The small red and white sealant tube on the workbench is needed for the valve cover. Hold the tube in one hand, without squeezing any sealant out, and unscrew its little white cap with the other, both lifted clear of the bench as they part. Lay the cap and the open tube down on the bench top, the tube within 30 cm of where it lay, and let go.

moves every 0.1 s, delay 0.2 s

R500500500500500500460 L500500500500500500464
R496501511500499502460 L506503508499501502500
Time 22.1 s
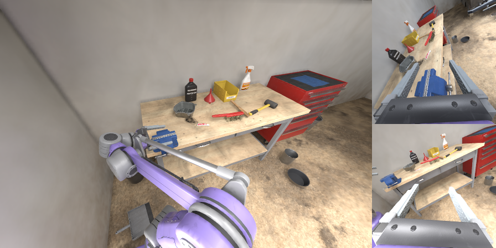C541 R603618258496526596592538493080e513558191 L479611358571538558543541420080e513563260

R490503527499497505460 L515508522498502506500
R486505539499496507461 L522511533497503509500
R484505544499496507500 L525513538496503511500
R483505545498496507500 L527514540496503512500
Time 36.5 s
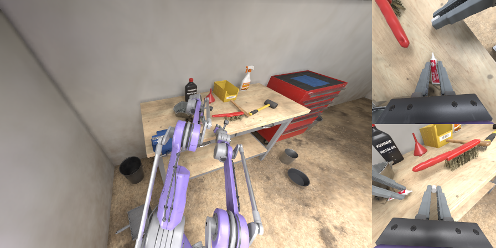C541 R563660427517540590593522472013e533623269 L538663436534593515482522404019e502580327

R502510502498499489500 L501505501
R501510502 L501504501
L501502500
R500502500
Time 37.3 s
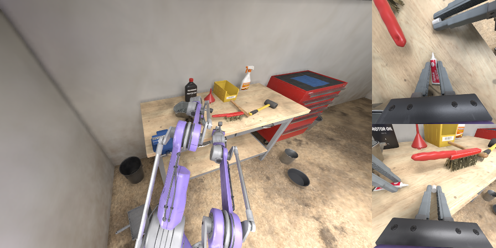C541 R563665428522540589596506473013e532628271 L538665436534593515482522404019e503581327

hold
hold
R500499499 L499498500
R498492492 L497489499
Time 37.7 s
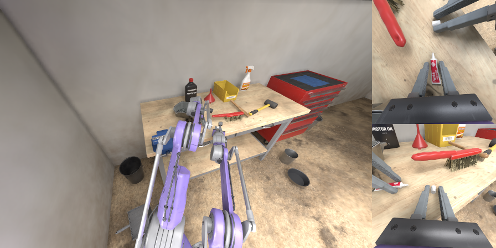C541 R563665428521540589596506474019e532628271 L538665436534593515482522404027e503581327

R496484484500500500531 L495478498500500500523
R494475477 L492467496
R493470473 L491460495
R493470473 L491460496
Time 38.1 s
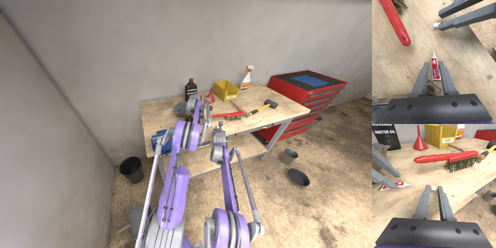C541 R562658422522539589596506474034e532612266 L536657435534593515482522404031e501578325

R494473476 L492465497
R496484486 L495479498
L499493499
R500500501
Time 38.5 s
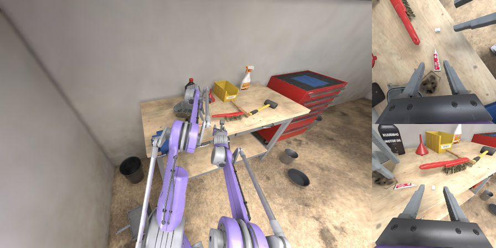C541 R559648412522540589596506474050e532596258 L533642434534593515482522404050e500575322

hold
hold
R500500499
hold
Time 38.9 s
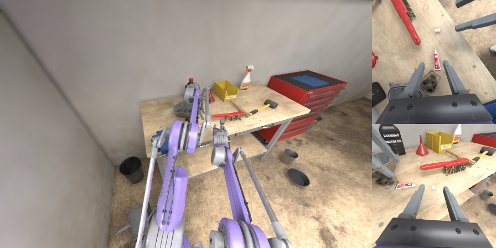C541 R559647412521540589596506474050e532596257 L533642434534593515482522404050e500575321

hold
hold
hold
hold
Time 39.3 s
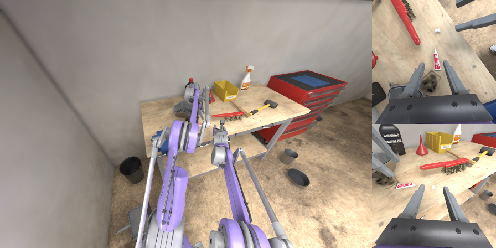C541 R559648412521540589596506474050e532596257 L533642434534593515482522404050e500575321

hold
hold
hold
hold
